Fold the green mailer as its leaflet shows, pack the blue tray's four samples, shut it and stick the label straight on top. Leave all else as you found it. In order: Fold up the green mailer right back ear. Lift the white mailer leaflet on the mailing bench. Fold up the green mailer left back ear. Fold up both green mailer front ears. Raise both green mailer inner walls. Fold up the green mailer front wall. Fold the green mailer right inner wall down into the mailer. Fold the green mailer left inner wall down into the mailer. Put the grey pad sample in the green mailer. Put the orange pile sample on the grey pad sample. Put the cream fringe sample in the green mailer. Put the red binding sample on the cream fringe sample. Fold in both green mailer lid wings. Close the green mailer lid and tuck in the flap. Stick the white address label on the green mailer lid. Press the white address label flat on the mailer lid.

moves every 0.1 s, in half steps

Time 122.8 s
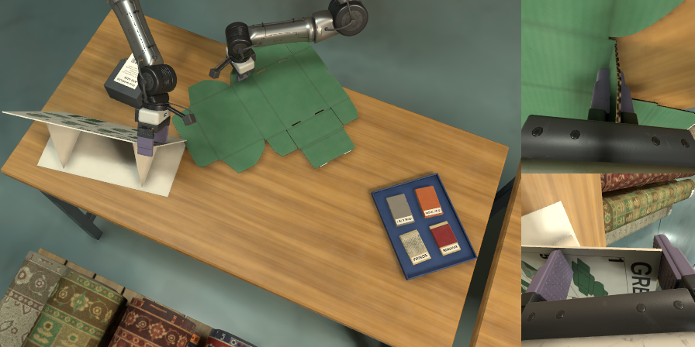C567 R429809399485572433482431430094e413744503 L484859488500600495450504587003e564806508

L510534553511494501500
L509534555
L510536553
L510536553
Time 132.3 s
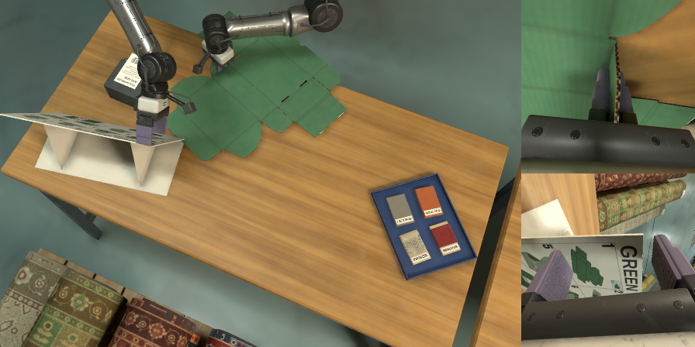C567 R429802403484570430484428432094e406738504 L466859497499600500431500572003e546811514

R488500505e490494501 L489506503 B500506500
R485502506e489490503 L485506506 B500508500
R483502507 L482506508 B500510500
R476500510 L479506509 B500511500
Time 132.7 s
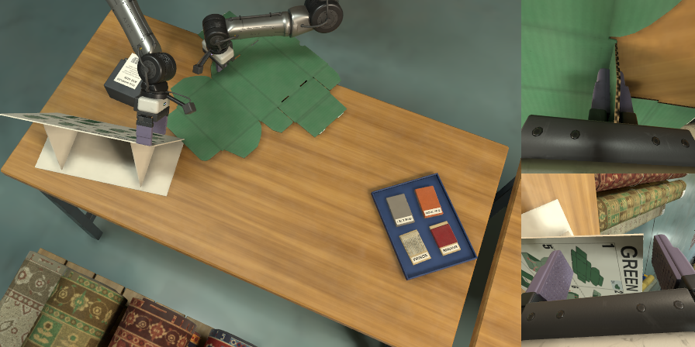C567 R429802403484570430484428432094e406736504 L466859497499600500431500572003e547812514

R474500511 L475506512 B500513500
R473500512 L473506512 B500514500
R473500512 L470506513 B500516500
R470500513 L469506515 B500516500
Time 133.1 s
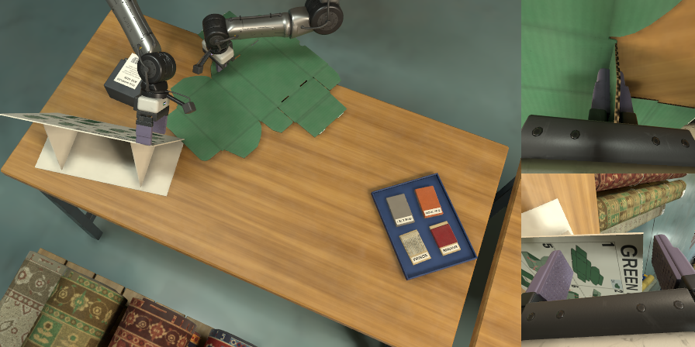C567 R429802403484570430484428432094e406735503 L466859497499600499431500572003e547812512

R468500512 L469506515 B501517500
R469502515 L469506515 B501517500
R467500514 L468506512 B500516500
R472500514 L470506513 B500515500
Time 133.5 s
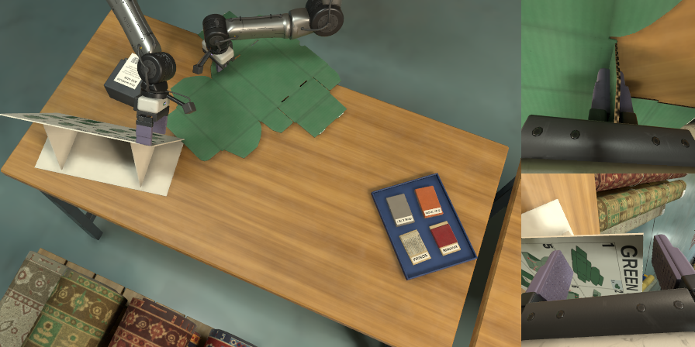C567 R429802403484570430484428432094e407735503 L466859497499600500431500572003e547812511

R471500511 L472506514 B500515500
R475500509 L473506512 B500514500
R478502511 L477506513 B500512500
R481500510 L481504510 B500510500
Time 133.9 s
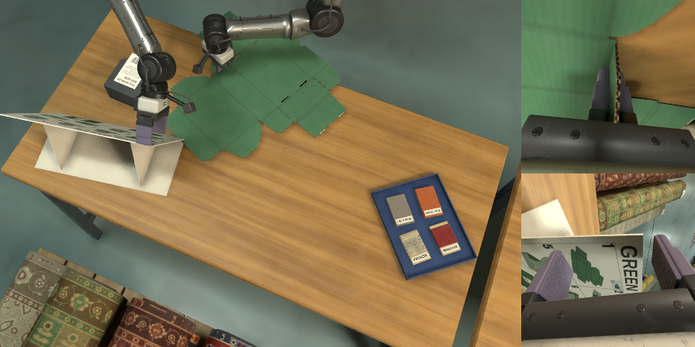C567 R429802403484570430484428432094e408734503 L466859497499600499431500572003e547811510

R482500508e488494505 L484504509 B500509500
R487500507e495490502 L487506507 B501507500
R494500503e497494501 L493506505 B500505500
R495500502 L496506503
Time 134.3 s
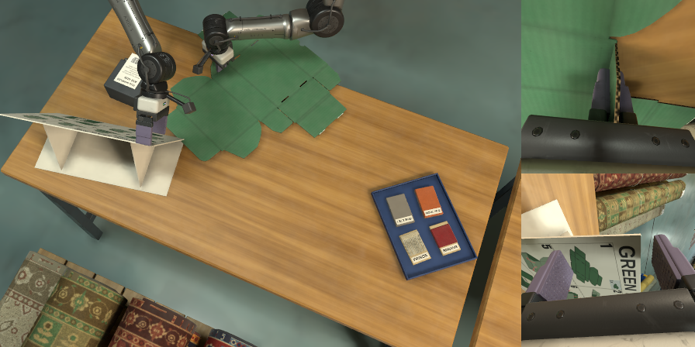C567 R429802403484570430484428432094e408733503 L466859497499600500431500572003e547811509

hold
L501504503
hold
hold
R501500507 L503500499500500500500
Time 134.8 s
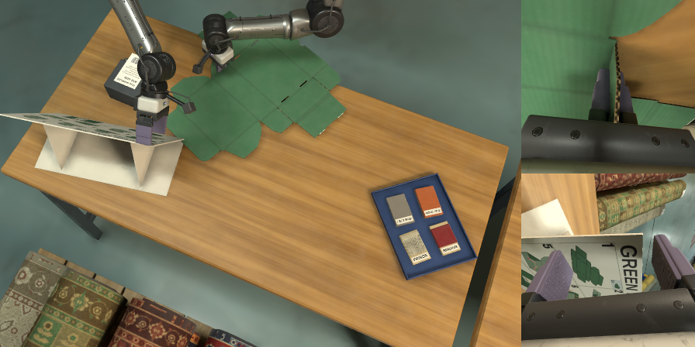C567 R429802403484570430484428432094e408733503 L466859497499600499431500572003e547811509

R503500511500502500500 L505500496500502500500
R505500512500504500500 L511498488500504500500
R505500507500506500500 L519498483500506500500
R501500498500508500500 L524498477500508500500
